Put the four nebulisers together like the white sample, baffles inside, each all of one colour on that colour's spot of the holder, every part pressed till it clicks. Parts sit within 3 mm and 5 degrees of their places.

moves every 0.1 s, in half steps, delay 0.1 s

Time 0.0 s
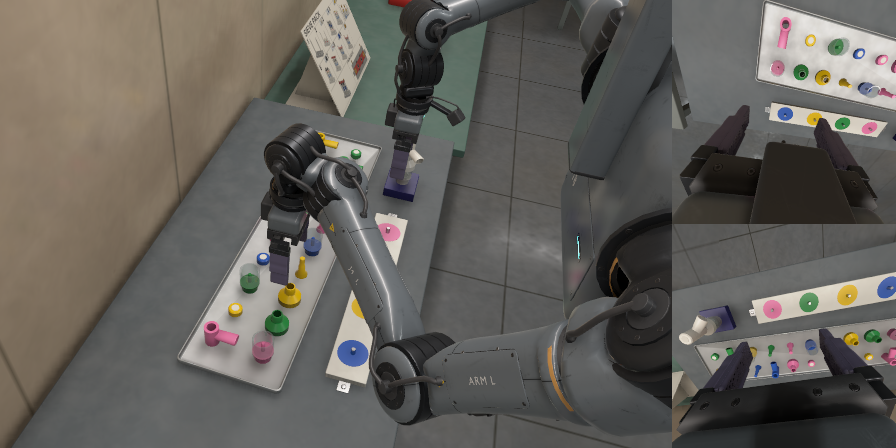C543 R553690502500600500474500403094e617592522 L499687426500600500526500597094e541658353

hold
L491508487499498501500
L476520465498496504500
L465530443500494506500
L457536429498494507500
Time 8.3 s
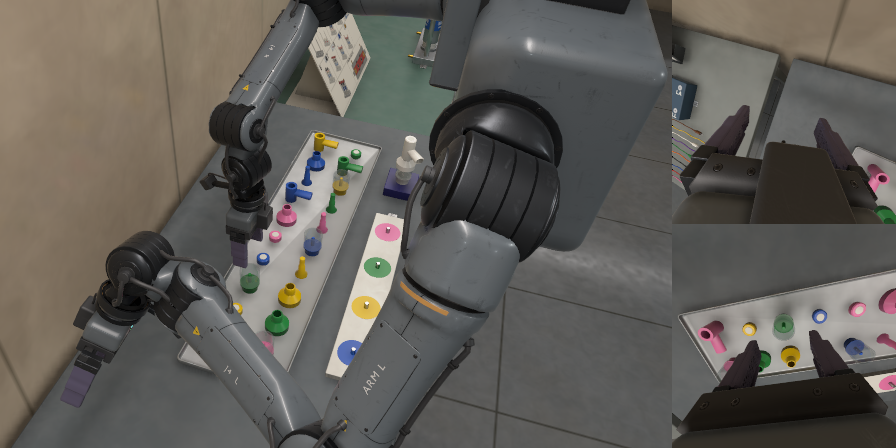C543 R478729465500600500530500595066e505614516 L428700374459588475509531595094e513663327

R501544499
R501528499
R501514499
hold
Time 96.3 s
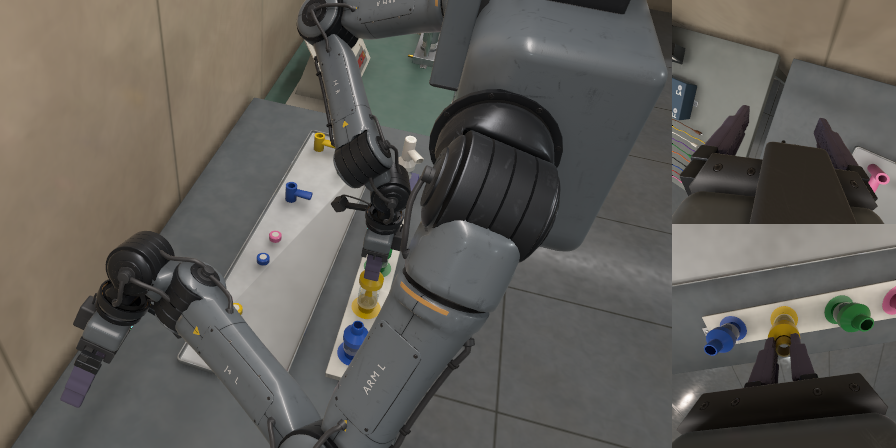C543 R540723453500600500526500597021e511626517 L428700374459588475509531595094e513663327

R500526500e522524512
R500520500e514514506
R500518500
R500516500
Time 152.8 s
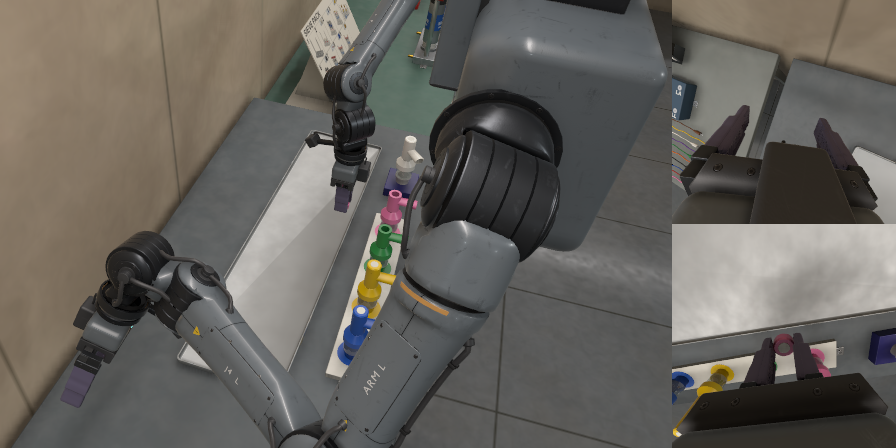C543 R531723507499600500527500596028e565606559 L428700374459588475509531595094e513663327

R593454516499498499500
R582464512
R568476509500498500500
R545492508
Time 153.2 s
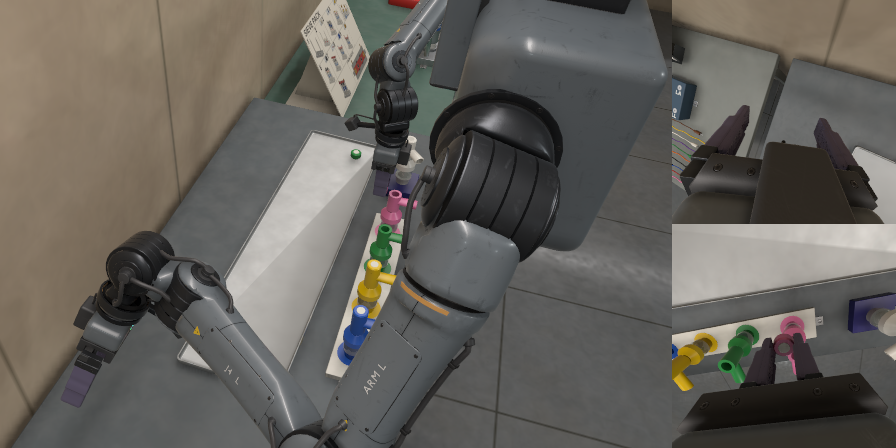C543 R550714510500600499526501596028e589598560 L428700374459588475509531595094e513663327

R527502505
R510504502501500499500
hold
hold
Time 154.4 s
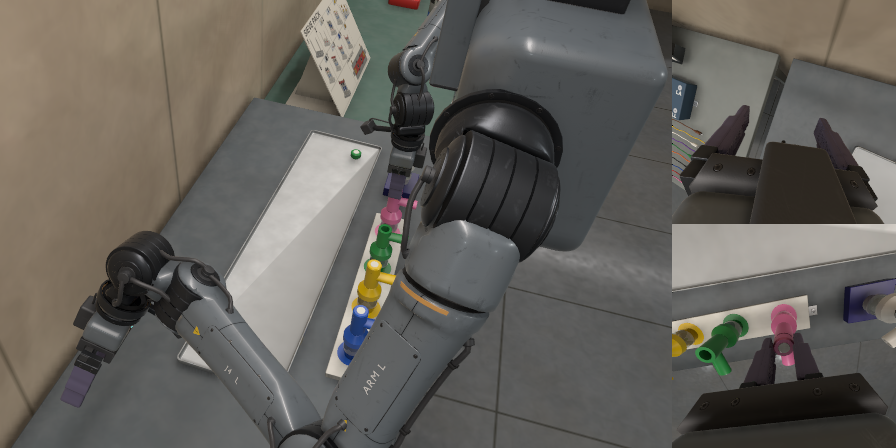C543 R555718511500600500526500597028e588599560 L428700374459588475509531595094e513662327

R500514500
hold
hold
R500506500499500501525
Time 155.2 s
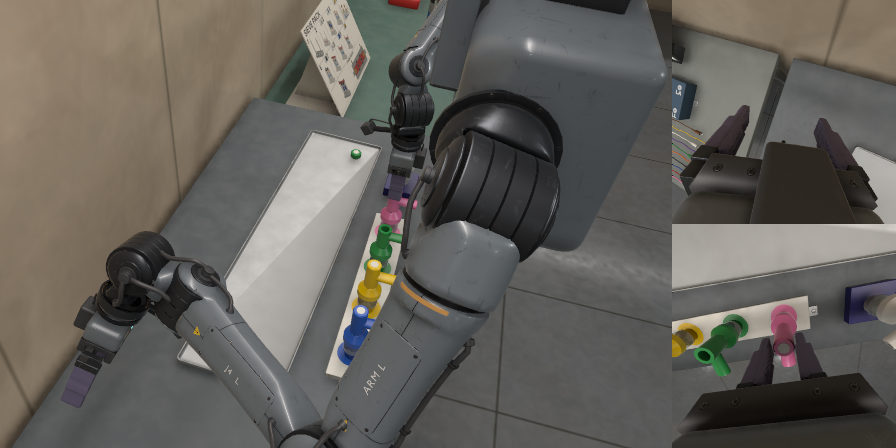C543 R555719511500600500526500597053e589599560 L428700374459588475509531595094e513663327

R500498500
hold
hold
R500500500
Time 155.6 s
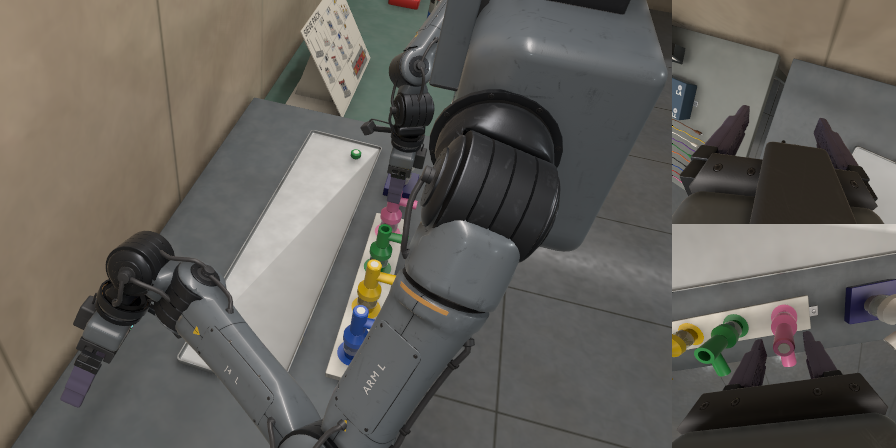C543 R555719511500600500526501597052e589599560 L428700374459588475509531595094e513663327

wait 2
R500470503
R498440510
R493424531
R488422552
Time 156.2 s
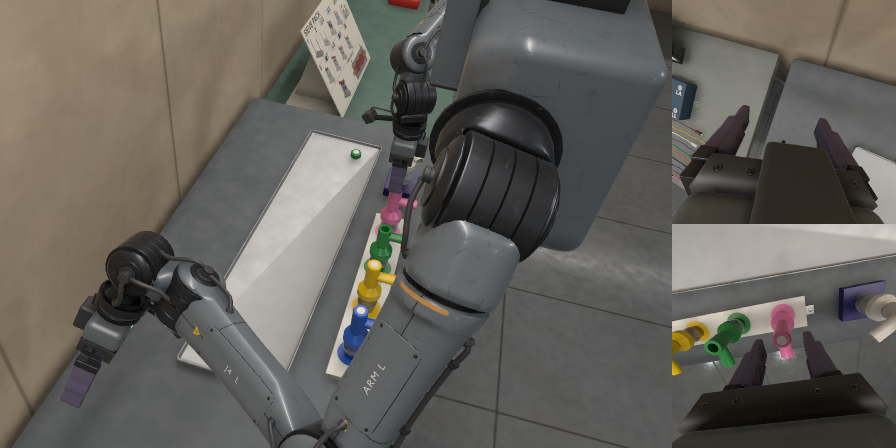C543 R555708514499600500526501597052e599594558 L428700374459588475509531595094e513663327

R484442577501502499500
R480470597
R475494604
R475510604
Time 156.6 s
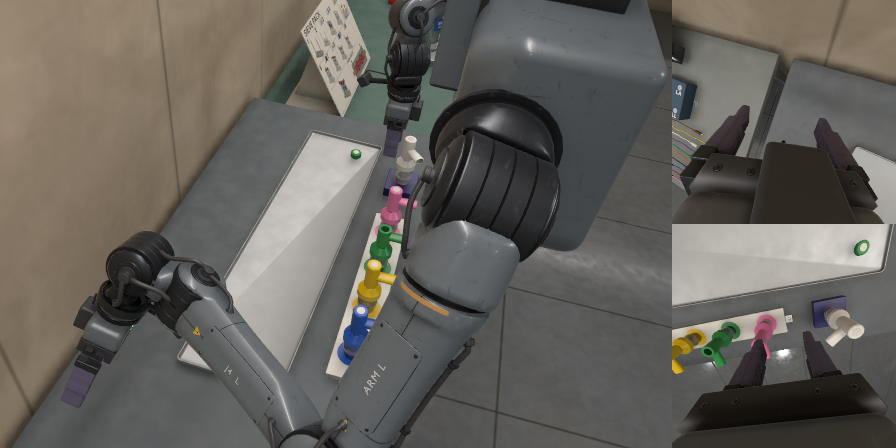C543 R550700536500600500527500596052e608589555 L428700374459588475509531595094e513663327

R475520604500502500500
R477524602
R477528602
R478532601
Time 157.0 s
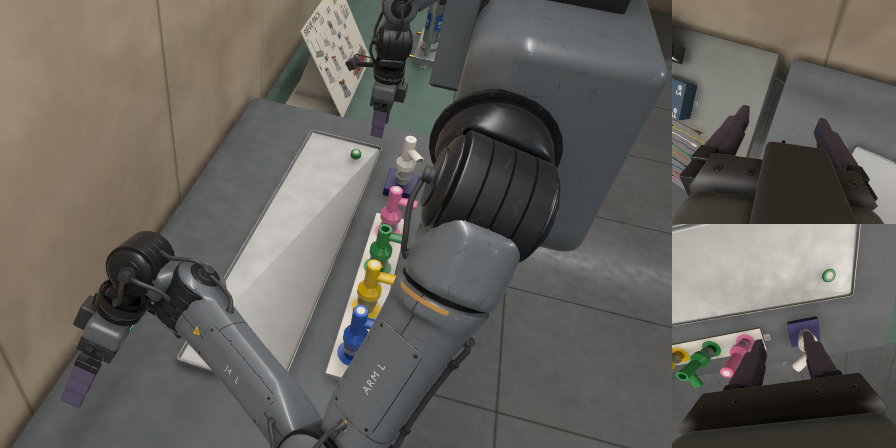C543 R545705556500600499528500596052e604590557 L428700374459588475509531595094e513663327

R477540597500502500500
R479552590
R482568578
R486580564503502500500
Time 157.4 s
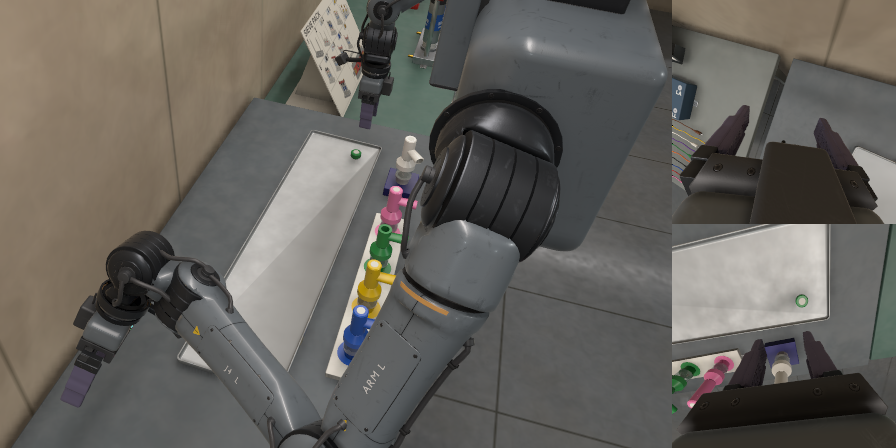C543 R541717576500600499529501596052e591595560 L428700374459588475509531595094e513663327

R489592550
R493598536e425548498
R496588520e431550495
R497572508
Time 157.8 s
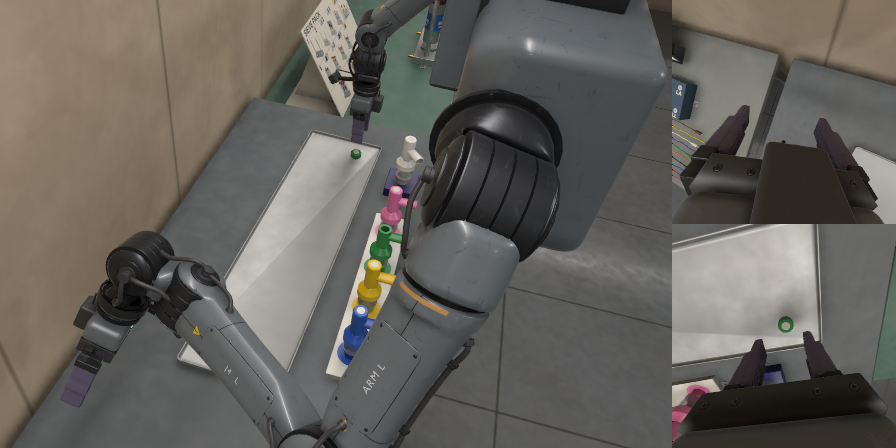C543 R539738585500600500529500596052e575606560 L428700374459588475509531595094e513663327

R501552501
R501530501
R500512500
R500504500
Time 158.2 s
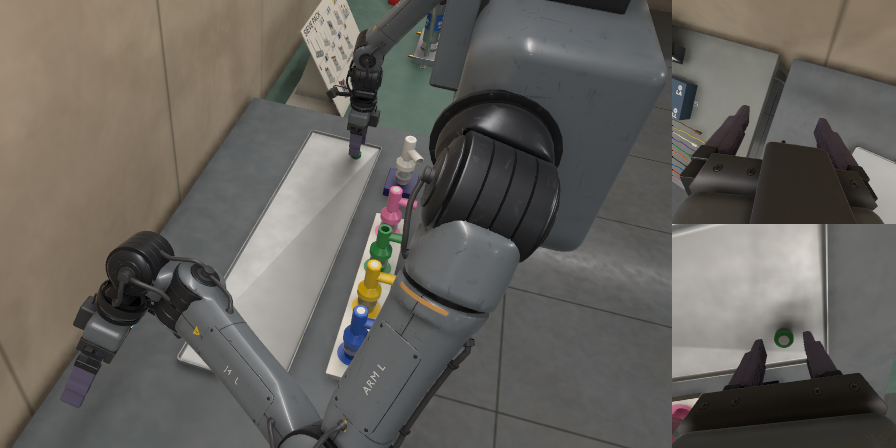C543 R539744585500600500529500596052e570611558 L428700374459588475509531595094e513663327

hold
hold
R500514500500500500460
R500528500500500500460
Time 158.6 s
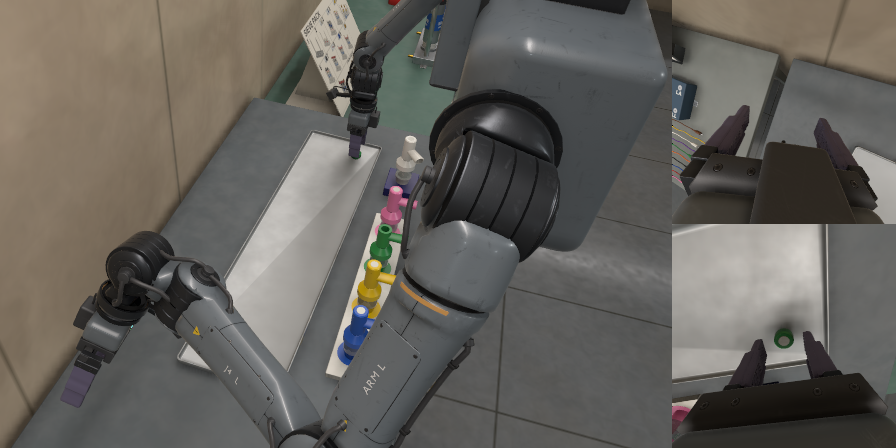C543 R539746585500600500529500596052e570612558 L428700374459588475509531595094e513663327

R499524499500500500460
R500512500
hold
R500500500500500500460
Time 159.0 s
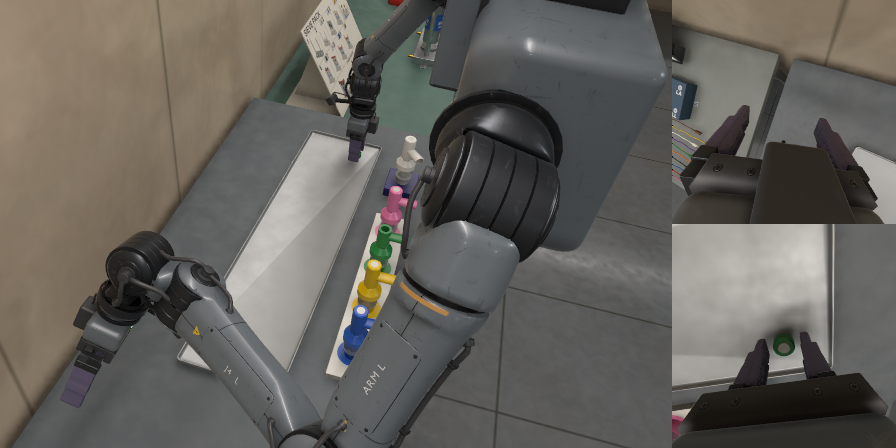C543 R539749585500600500529500596028e568615557 L428700374459588475509531595094e513663327

R500500500500500500470
hold
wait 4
R502472496
R502442487
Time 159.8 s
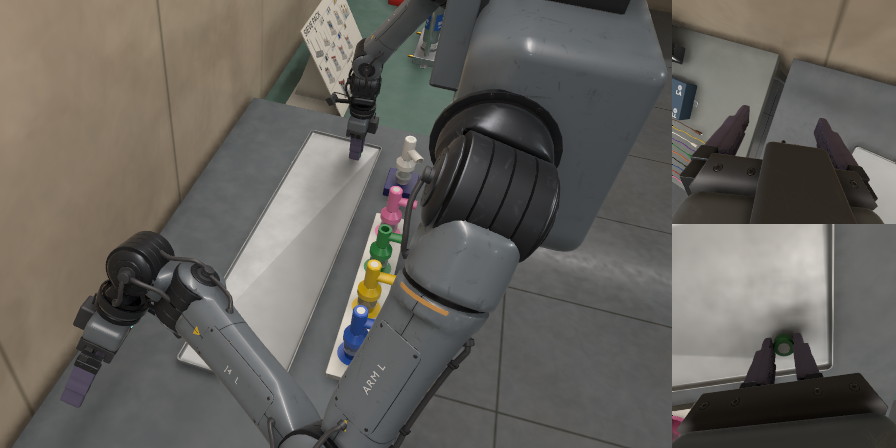C543 R539749585500600500529500596027e569613558 L428700374459588475509531595094e513663327

R503424473
R504424451
R506432429
R507444415
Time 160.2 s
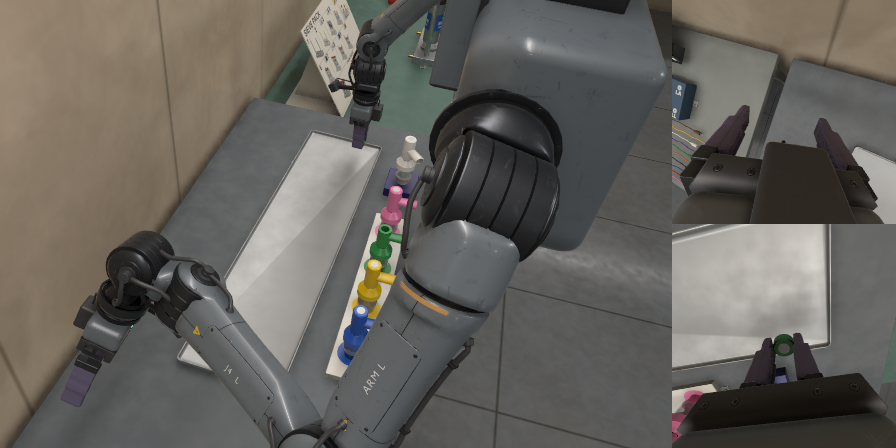C543 R540732577500600501529499596027e583601560 L428700374459588475509531595094e513663327

R507458407499498499500
R507468401
R509476400
R510480399
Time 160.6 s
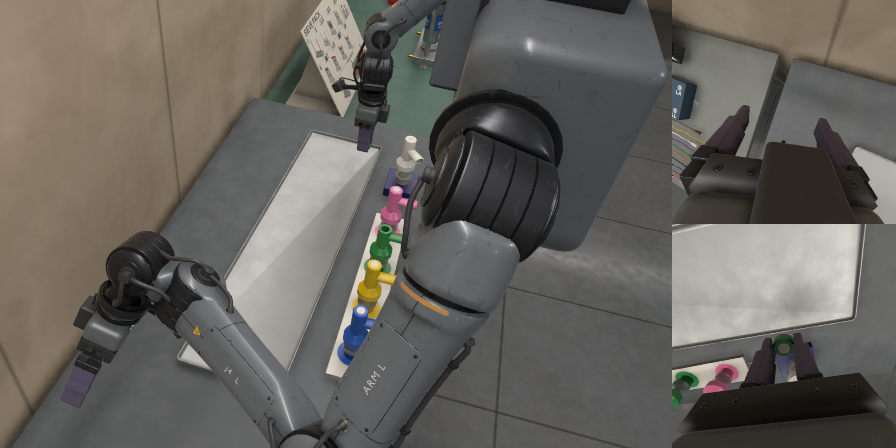C543 R541723554500600501529499596027e590597560 L428700374459588475509531595094e513663327

R509480400499498501500
R509480400
R509480400
R509480400
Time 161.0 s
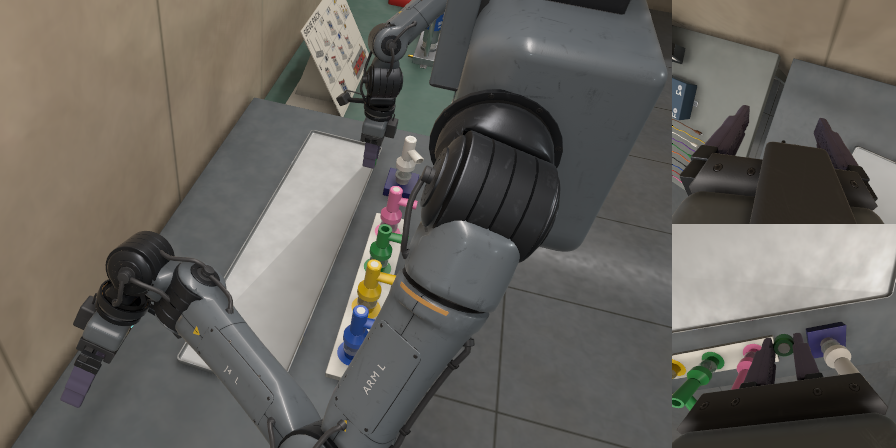C543 R543719534500600500528500596027e591597560 L428700374459588475509531595094e513663327

R508480398
R509482400500498500500e452520501
R509482400
R507482401
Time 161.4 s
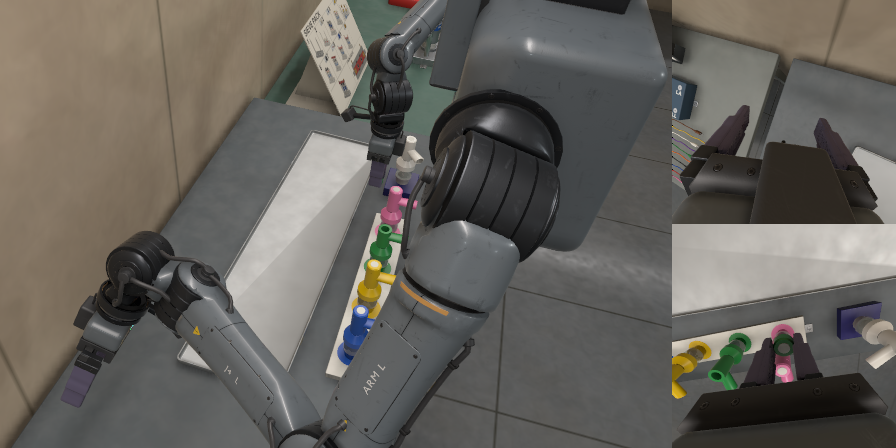C543 R545714512499600500527500596027e581601560 L428700374459588475509531595094e513663327

R510486399
R509490400500498497500
R508498414
R506508432500500500500
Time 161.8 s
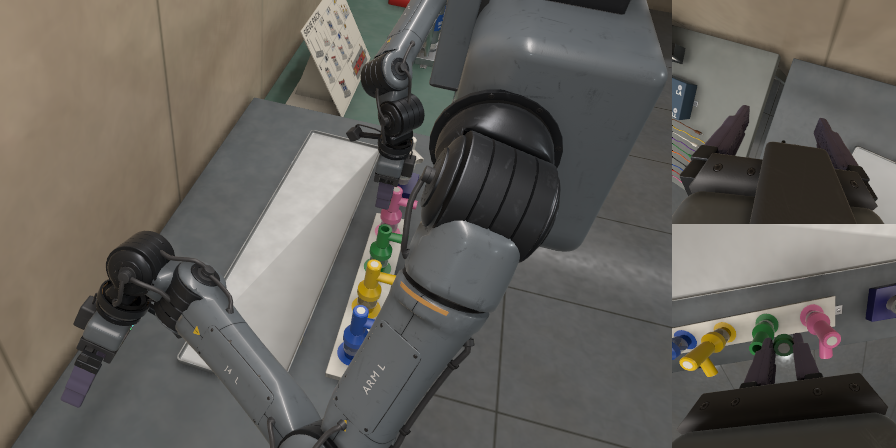C543 R547712488500600501526499597027e560612556 L428700374459588475509531595094e513663327

R505514458e442532475
R502516479
R499510493
hold
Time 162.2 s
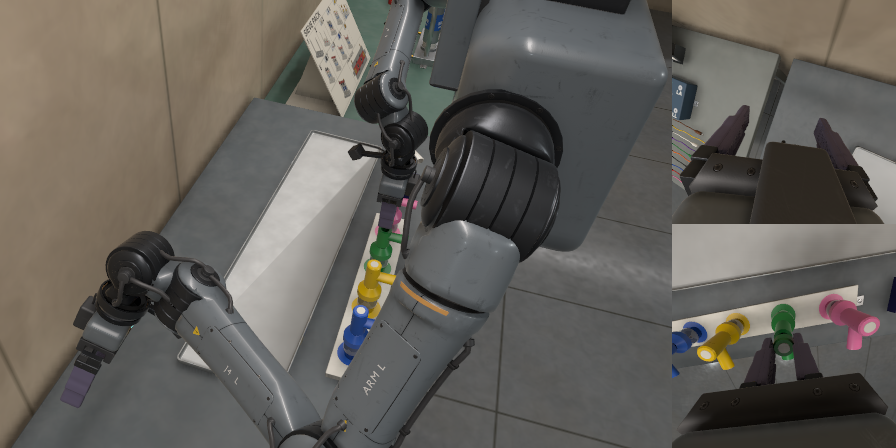C543 R547714482500600501526499597027e552618553 L428700374459588475509531595094e513663327

hold
hold
hold
R500508500
R501514501
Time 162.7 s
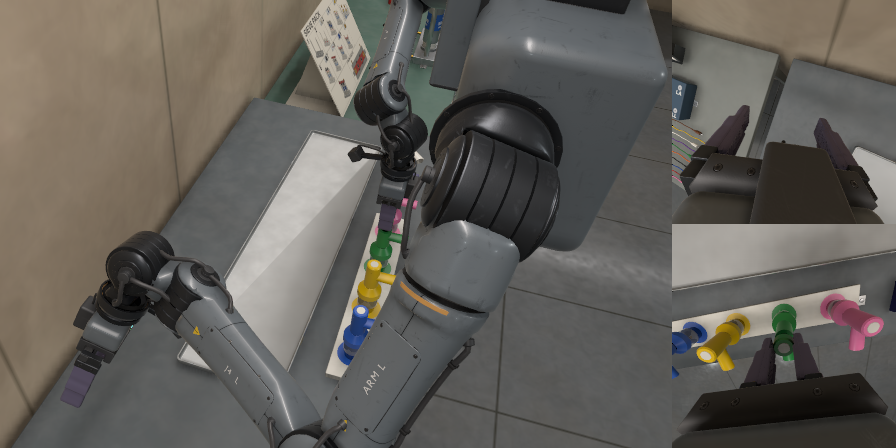C543 R547715482500600500526500597027e552618553 L428700374459588475509531595094e513663327

R501514501
R500514500
R500514500
R500512500
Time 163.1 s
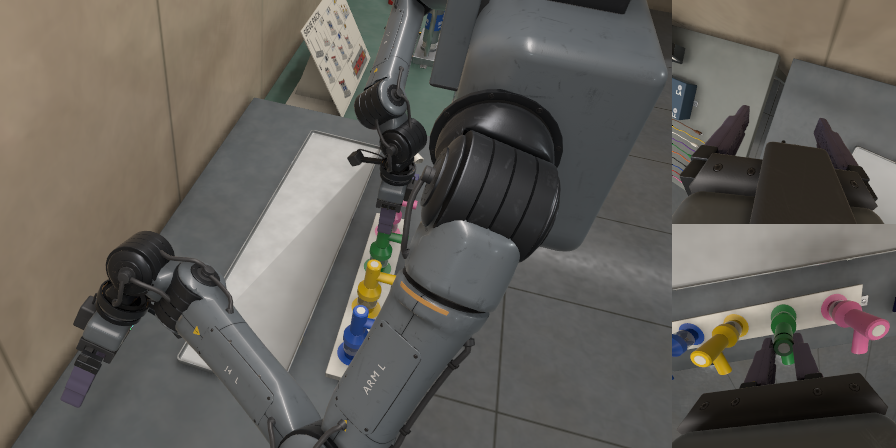C543 R548718482500600501526500597027e553619552 L428700374459588475509531595094e513663327

R500512500
R500514500
R500514500
hold
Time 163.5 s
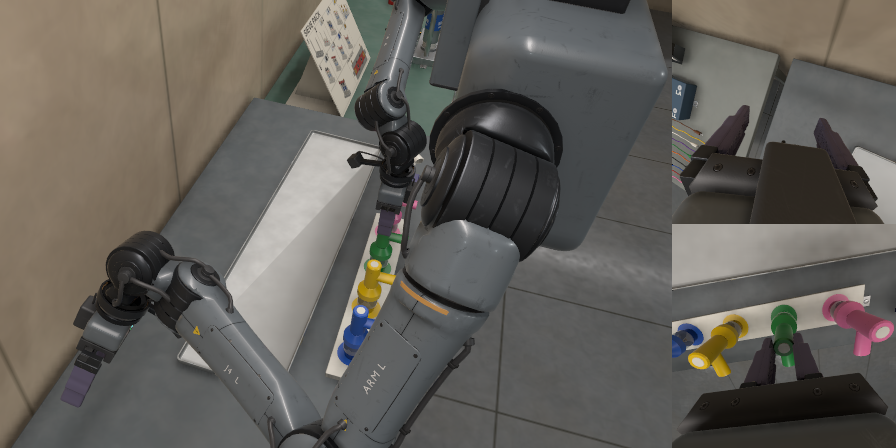C543 R548719482500600500526500597027e554619552 L428700374459588475509531595094e513663327

hold
R500506500500500500526
R500502500
hold
hold
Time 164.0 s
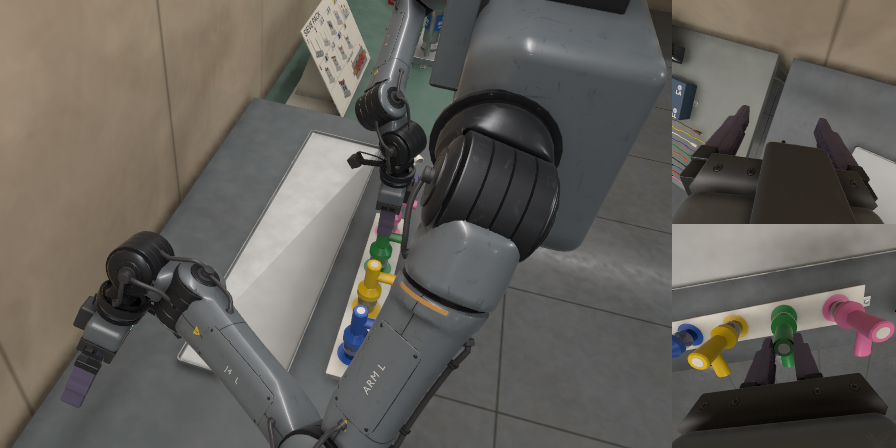C543 R548719482500600500526500597027e554619553 L428700374459588475509531595094e513663327

hold
R500500500
hold
hold
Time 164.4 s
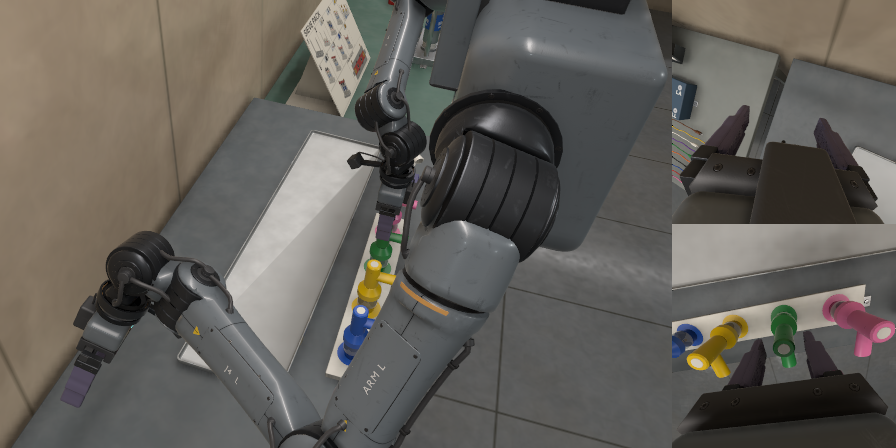C543 R548719482500600500526500597053e554619553 L428700374459588475509531595094e513663327

hold
R483482505
R466466510
R446458514
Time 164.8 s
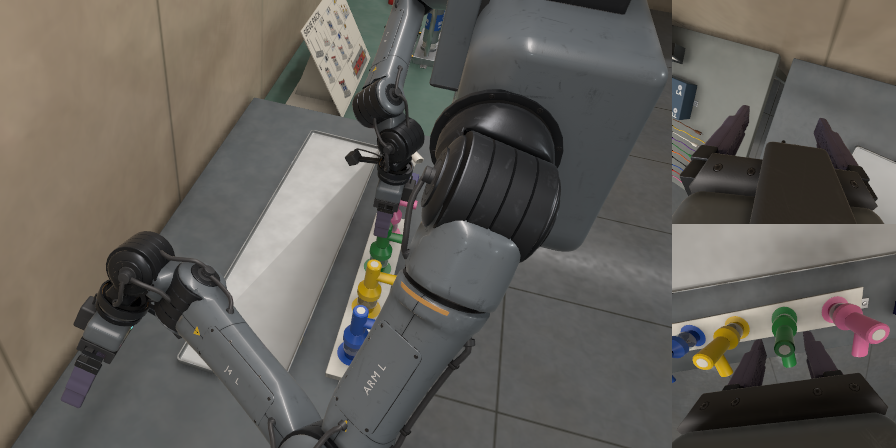C543 R543714484500600500526500597053e552617553 L428700374459588475509531595094e513663327

R433458518
R425458519
R424460521
R424460521e472464496
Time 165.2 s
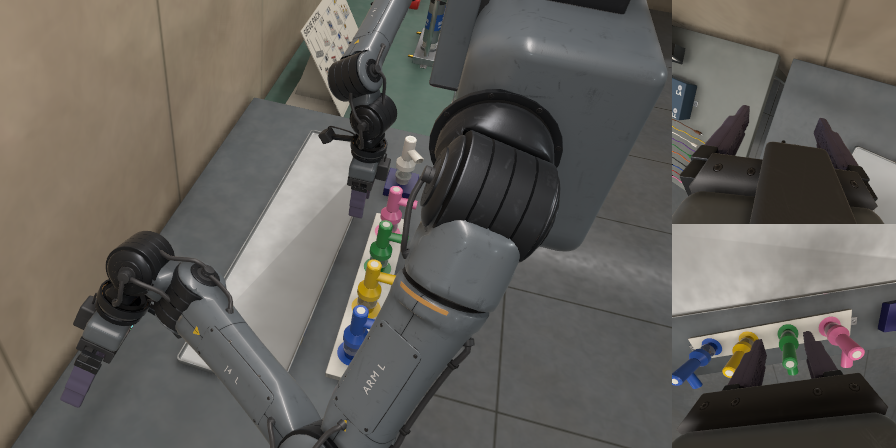C543 R528706487500600500526500597053e547610554 L428700374459588475509531595094e513663327

R425462519e472464496
R435468518
R450474513
R464482508
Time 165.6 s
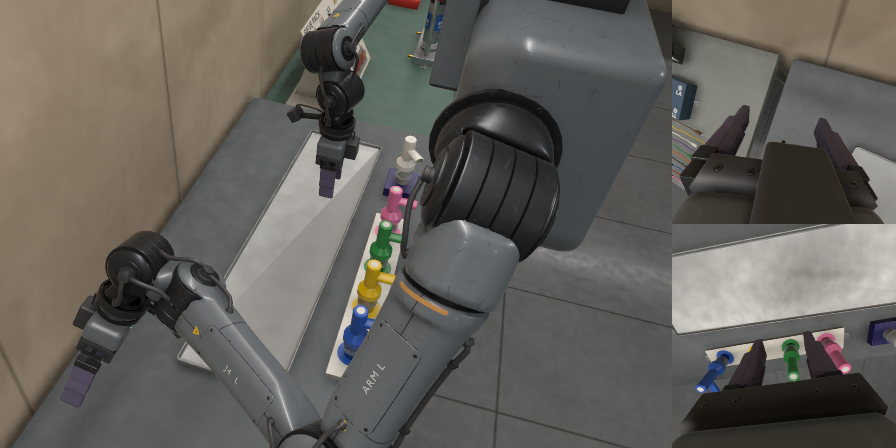C543 R514698491500600500526500597053e543603553 L428700374459588475509531595094e513663327

R478490506
R490494504
hold
hold
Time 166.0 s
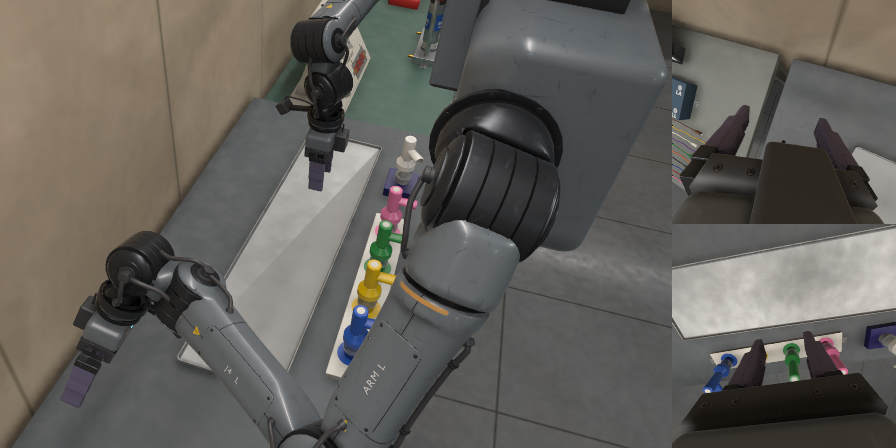C543 R511697492500600500526500597053e542602553 L428700374459588475509531595094e513663327

hold
hold
hold
hold
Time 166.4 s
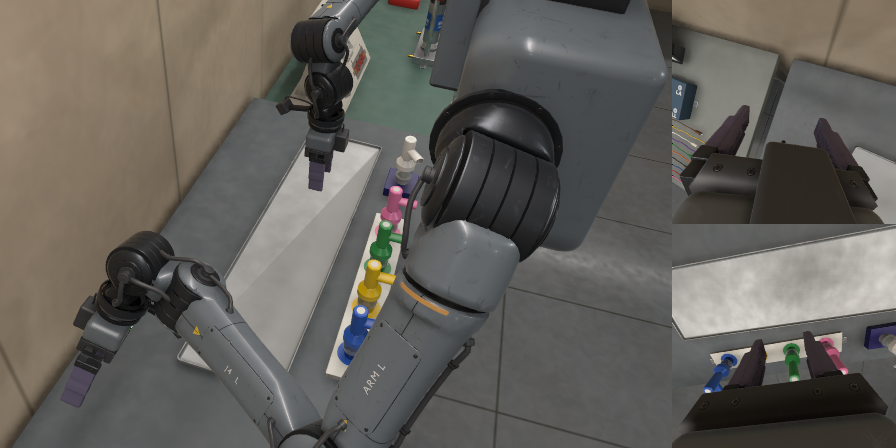C543 R511697492500600500526500597053e542602553 L428700374459588475509531595094e513663327

hold
hold
hold
hold
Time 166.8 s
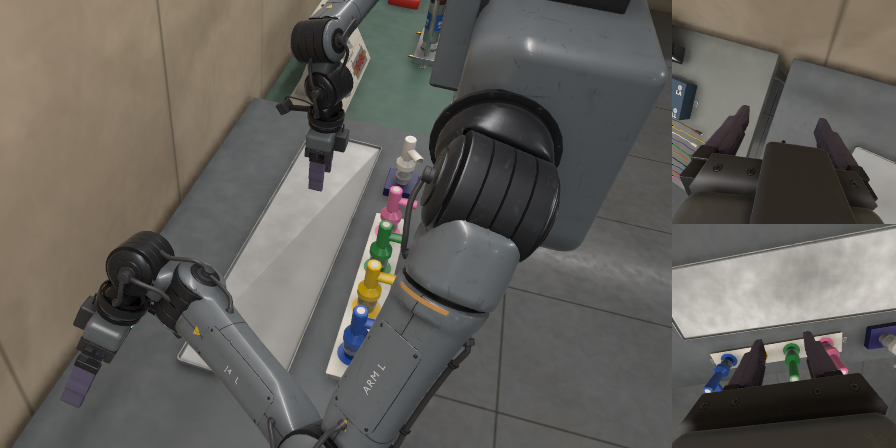C543 R511697492500600500526500597053e542602553 L428700374459588475509531595094e513663327

done
